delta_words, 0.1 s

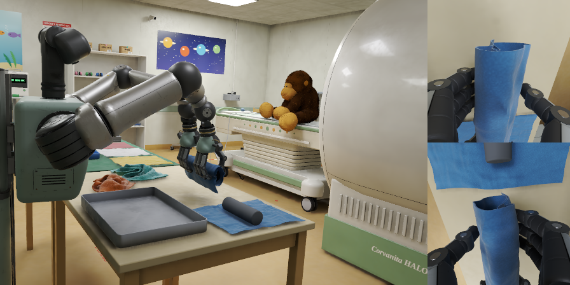R 10 317 1368, 16 98 11, -83 19 -53, 50, tips 0 -37 145, 23 25 146, 0 31 147, -23 30 147. L -61 319 1489, 15 98 10, 83 -18 52, 51, tips 0 39 145, 23 -27 146, 0 -30 147, -23 -30 147. Base. Camera 1233, 1 15 99, 100 -5 0

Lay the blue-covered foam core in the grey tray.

R left 11 up 10 near 22 tipnear 1 tipleft 1 close 15t500509498i500499500m500493499r500494499 L left 11 up 10 near 22 tipnear 1 tipleft 1 close 15t500490499i500503499m500506499r500506499 B500500500
